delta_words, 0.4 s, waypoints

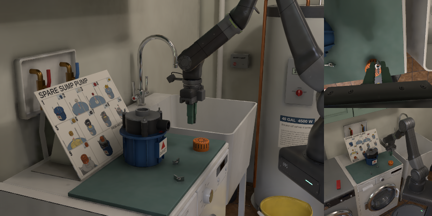R 105 420 1360, 0 100 0, 46 -1 89, 13. Camera 530, 0 27 96, 100 1 0

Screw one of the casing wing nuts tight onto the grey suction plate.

R left 81 up 100 near 67 tipaway 0 close 13
